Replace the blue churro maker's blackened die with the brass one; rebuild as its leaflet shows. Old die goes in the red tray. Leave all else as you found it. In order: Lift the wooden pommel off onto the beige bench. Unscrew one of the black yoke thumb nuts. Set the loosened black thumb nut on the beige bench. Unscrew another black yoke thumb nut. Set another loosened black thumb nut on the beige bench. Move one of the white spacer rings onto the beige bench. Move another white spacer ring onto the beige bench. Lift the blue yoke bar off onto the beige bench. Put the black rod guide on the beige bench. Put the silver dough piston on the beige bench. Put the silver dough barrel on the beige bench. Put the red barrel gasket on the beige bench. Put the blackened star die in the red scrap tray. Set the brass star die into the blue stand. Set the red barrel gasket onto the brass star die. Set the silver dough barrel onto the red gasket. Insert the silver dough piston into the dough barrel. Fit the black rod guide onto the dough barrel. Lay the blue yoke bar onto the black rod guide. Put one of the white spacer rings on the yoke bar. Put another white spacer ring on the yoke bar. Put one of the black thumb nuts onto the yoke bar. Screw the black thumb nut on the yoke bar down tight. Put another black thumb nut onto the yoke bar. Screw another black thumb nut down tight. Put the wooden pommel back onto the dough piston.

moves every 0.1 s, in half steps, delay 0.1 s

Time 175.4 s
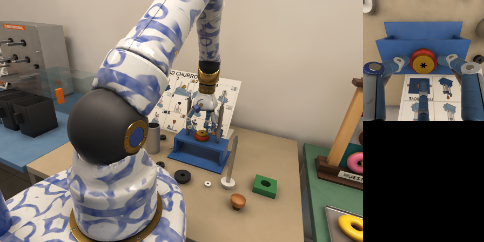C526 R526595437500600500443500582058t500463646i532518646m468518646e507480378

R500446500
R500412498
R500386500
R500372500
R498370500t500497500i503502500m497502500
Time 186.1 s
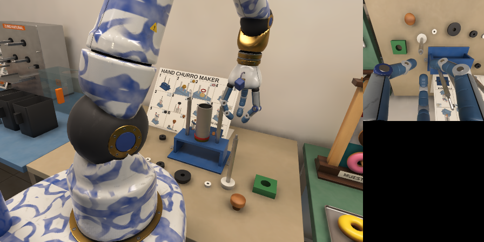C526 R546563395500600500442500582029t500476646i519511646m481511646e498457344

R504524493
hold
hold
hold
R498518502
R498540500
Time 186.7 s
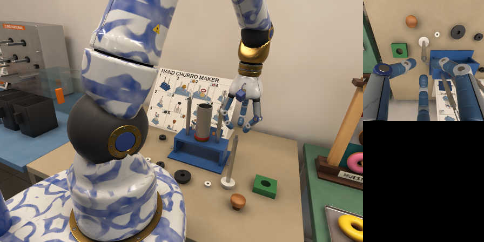C526 R546567394500600500442500582031t500476647i520512646m480512646e500458345

R498558500
R500570500
R500572500
R500568500t500503500i498499500m502499500
R498552500t500505500i497498500m504498500
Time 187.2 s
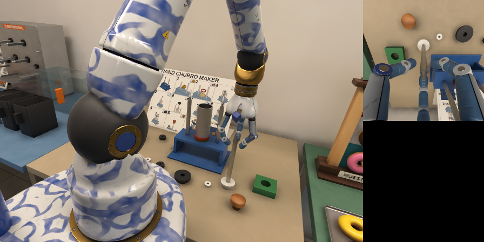C526 R546583394500600500442500582031t500476647i520512646m480512646e507463351

R498536500t500505500i497498500
R500518500t500505500i496498500m504497500
Rt500505500i496498500m504497500
Rt500505500i496498500m504497500
Rt500505500i496498500m504498500
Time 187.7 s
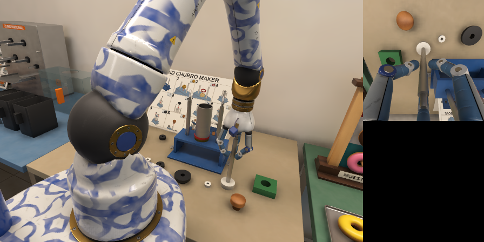C526 R546592394500600500442500582019t500483647i516510646m484509647e511467355

Rt500505500i496498500m504498500
Rt500505500i496498500m504498500
Rt500500499i500499500m502499500
Rt500505497i494496496m507496496
Rt500511494i486491491m514492491
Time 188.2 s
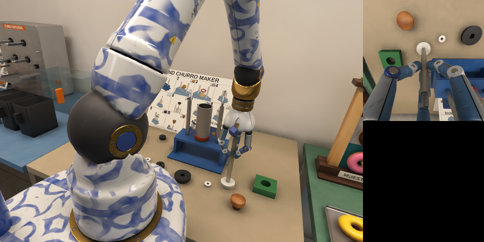C526 R546592394500600500442500582011t500487647i513508647m488507647e511467354

Rt500517491i480488487m520488486
Rm519489487
R500496500i481489488
R500480500t500515492
R500456500
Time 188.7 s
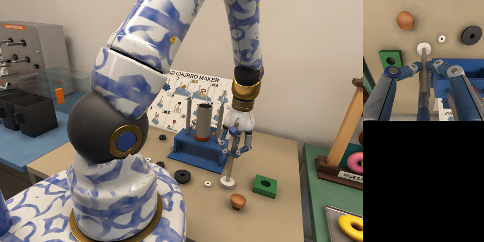C526 R546591394500600500442500582008t500489646i512507646m490506646e511467354

R500422502
R499392504
R494376509
R493370517
R489370526
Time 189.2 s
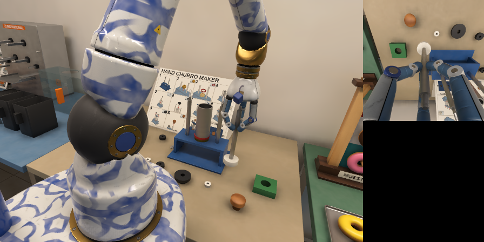C526 R545566395501600500442500582008t500489646i512507646m490506646e501459346

R485370536
R481374547
R477380557
R470390570
R464402581
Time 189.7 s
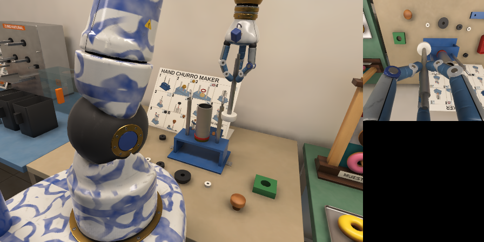C526 R540532407500600500442500582008t500489646i512507646m490506646e492455342

R458426590
R457452595
R460490590
R467526577
R475556554
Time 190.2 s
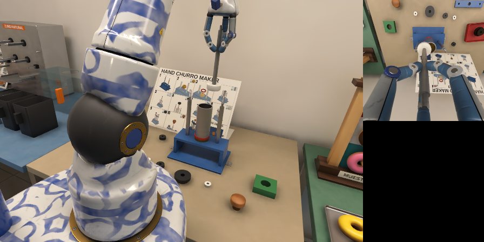C526 R530520430500600499442500582008t500489646i512507646m490506646e496460354

R483574535
R491568517
R497550506
R498528500
hold
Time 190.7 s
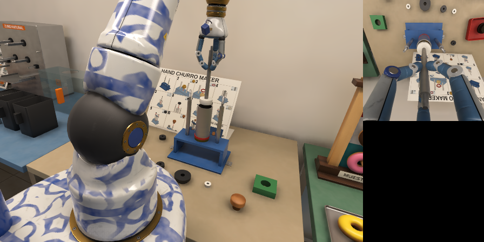C526 R527535437500600500442500582008t500489646i512507646m490506646e498464361

R500500500
hold
hold
hold
R500498502498500500500
R500502502
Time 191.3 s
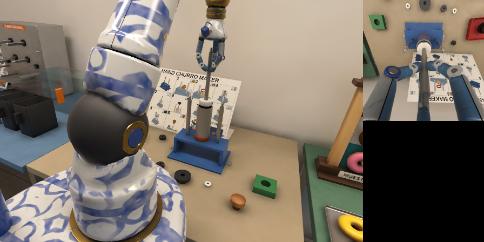C526 R527536437500600500442500582008t500489646i512507646m490506646e498464361

R500508500498500500500
R500510498
R500510500
R500510500
R500510500
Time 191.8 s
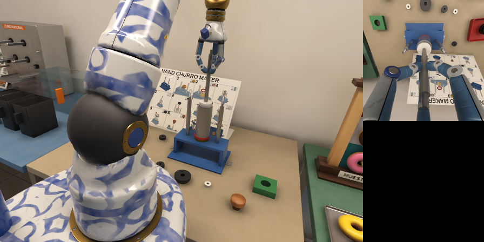C526 R527538437500600499442501582008t500489646i512507646m490506646e498465362

hold
R500502500
hold
hold
R500520500
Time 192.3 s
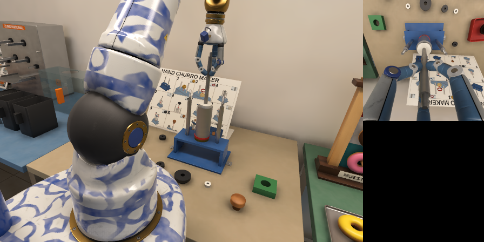C526 R526540437500600499442501582008t500489646i512507646m490506646e498465362

R500544500
R500564500
R500574498
R500576498
R500570500
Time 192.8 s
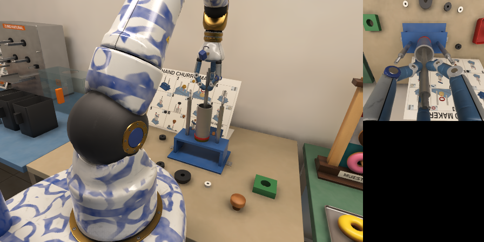C526 R527555437500600498442501582008t500489646i512507646m490506646e500467365

R498554500
R498536498t500511494i485492491m513491491
R500518498t500504498i495497497m505497497
R500504500500502500500t500499500i501500500m499500500
Rt500499500i501500500m499501500
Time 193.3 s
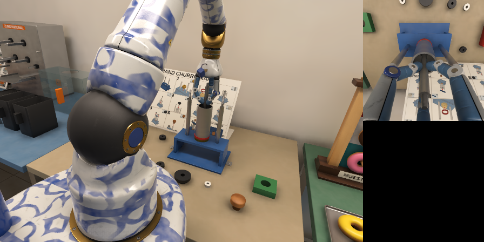C526 R527565437500600498443501582009t500489646i512507646m489506646e502469368

Rt500498500i501501500m499501500
Rt500498500i502501500m498501500
Rt500493500i505503500m495503500
Rt500489500i509505500m491505500
Ri507504500
hold
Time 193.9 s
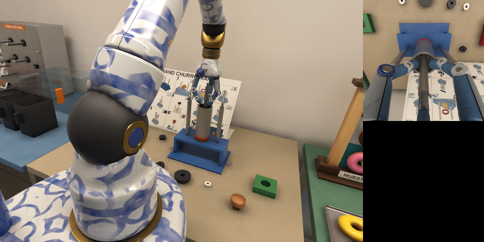C526 R526565437500600498443501582026t500479646i519511646m482510646e502469368

hold
hold
R500488500
R500466500
R500438500
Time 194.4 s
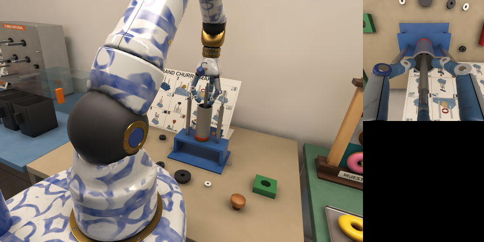C526 R526564437500600498443501582033t500475646i522513646m479512646e501469367

R502406500
R499394496t500494500i504502500m495503500
R494404487500500500500t500489500i509505500m490506500
R489428475t500484500i514508500m486508500
R483454464
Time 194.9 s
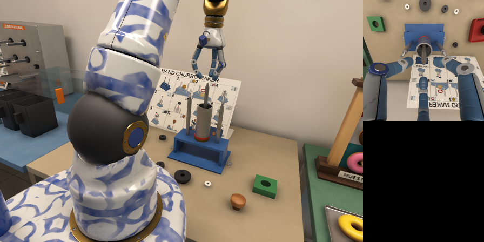C526 R525540435500600499443501582047t500468647i527516646m473516646e498464361

R477480453
R472504446500500500500
R470526443
R471544441
R471560439
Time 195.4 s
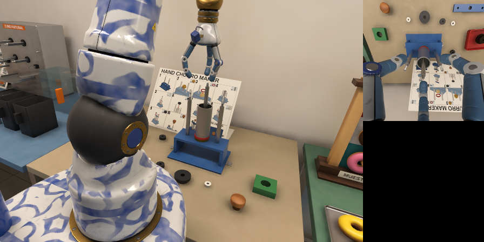C526 R519540422500600500443500582067t500458647i536521646m464521646e490457349

R469578439
R470594443
R474608448
R476618455500498502500
R481622462
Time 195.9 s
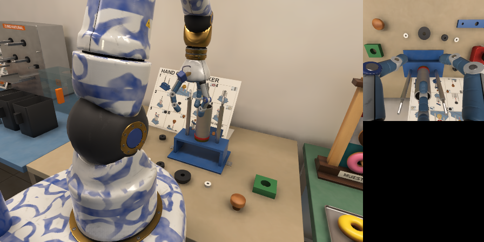C526 R511565407500600499443501582067t500458647i536521646m464521646e487455344

R486626469502500500500
R490628478
R493620486
R495606493
R497584495
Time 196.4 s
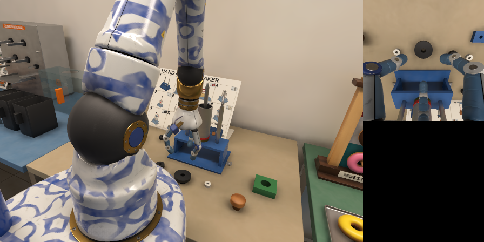C526 R508599401499600499443500582067t500458647i536521646m464521646e496463360

R500560498
R502536500
hold
R500502500
hold
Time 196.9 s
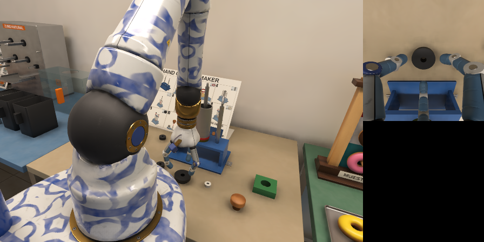C526 R508610400500600500443500582067t500458647i536521646m464521646e500471371

hold
hold
R500524500
R500548500t500503500i498499500m502499500
R500554502t500505500i496498500m504498500
R500542500t500505500
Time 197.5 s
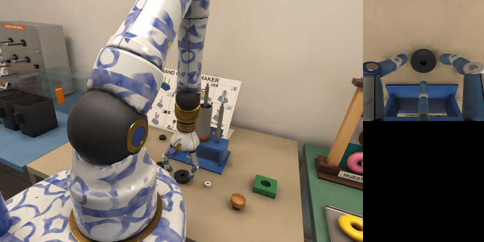C526 R508615400500600500443500582067t500459647i536521646m464521646e501475375

R500524500t500505500i496498500m504498500
Rt500505500i496498500m504498500
Rt500505500i496498500m504498500
Rt500501500i496498500m504497500
Rt500503499i497498499m504497499
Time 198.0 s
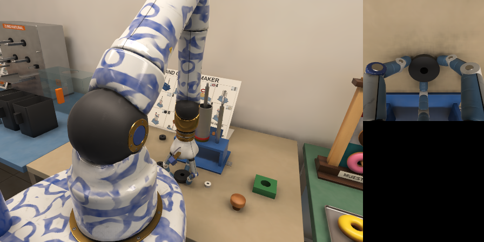C526 R508621400500600500443500582054t500466647i531518647m469518647e502480380

Rt500507498i491494497m509494497
Rt500512496i486492495m514492495
hold
hold
R500474500
R500442500i487492496
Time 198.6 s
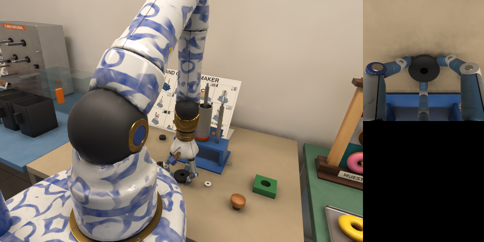C526 R508621400500600500443500582052t500467646i530518646m470517646e502480380

R500406500
R502380502
R505364507
R507360514
R512360523
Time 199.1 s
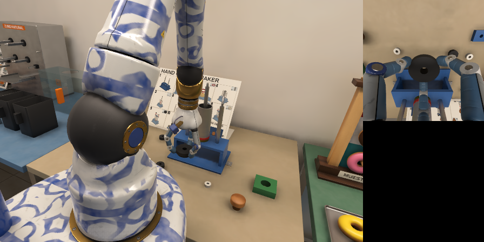C526 R508591401500600501443500582052t500467646i530517646m470517646e496463359

R517362530
R521366541
R524370552
R530376565
R538384577
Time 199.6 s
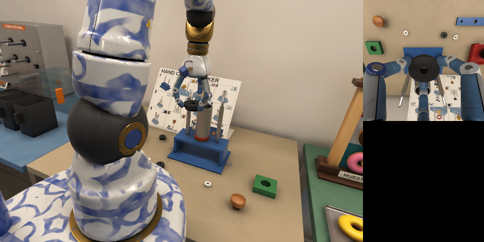C526 R513555412500600500443500582052t500467646i530517646m470517646e487455343

R544404586
R547430593
R543468584
R534504568
R520532543
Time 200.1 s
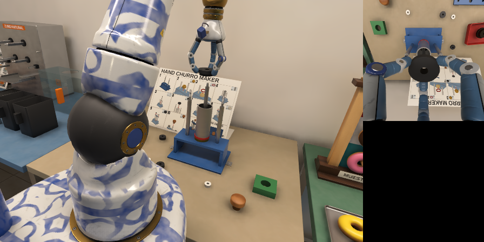C526 R524537433499600499443500582052t500467646i530517646m470517646e495461356

R510546520
R503544507
R500536502
R500520500
hold
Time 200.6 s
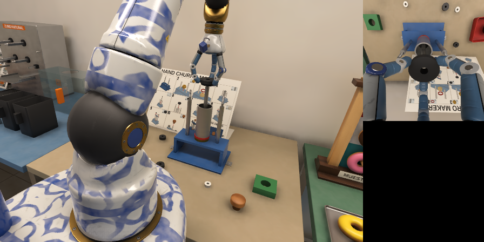C526 R526547437499600500443500582052t500467646i530517646m470517646e499465362

R502500500
hold
R500500500498500500500
R502498500491500502500
R503500505484500507500
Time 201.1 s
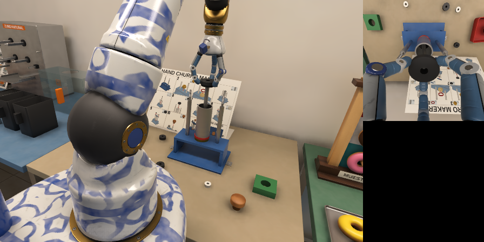C526 R526547437499600499443501582052t500467646i530517646m470517646e499466363

R503504507480500510500
R503506505480500510500
R502504500487500506500
R500504498
R496504497502500498500
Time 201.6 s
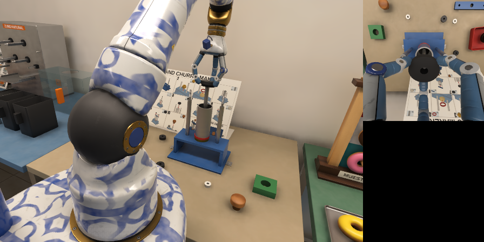C526 R527548438493598484442509581052t500467646i530517646m470517646e504473371

R496504497509500498500
R499504496513500494500
R499504496518500491500
R499504496518500491500
R499502496514500493500
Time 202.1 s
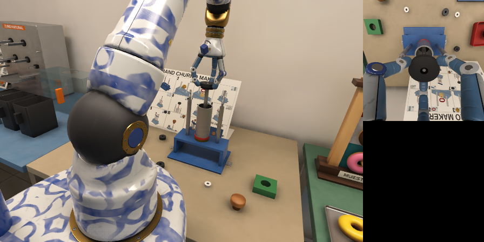C526 R526550437497600495443503582052t500467646i530517646m470517646e501469367

R498500498509500496500
hold
hold
hold
hold
R500524500
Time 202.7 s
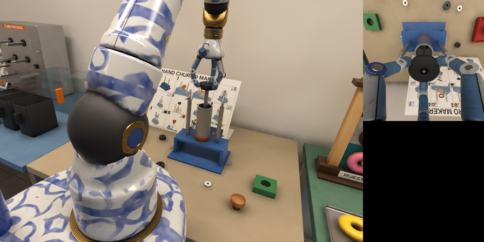C526 R526550437500600500443500582052t500467646i530517646m470517646e499465362

R500552500
R502566502
R500564500
R498550500
R498532500500500500500t500510497i486493496m514493495
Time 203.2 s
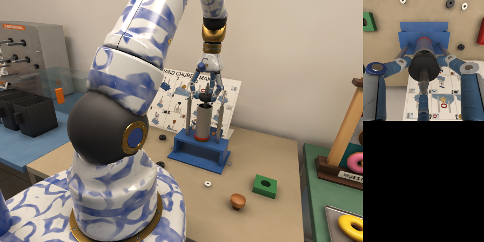C526 R527563437500600500443500582052t500467646i530517646m470517646e501468366

R500520500
R500516500
R500508500
R500502500
hold
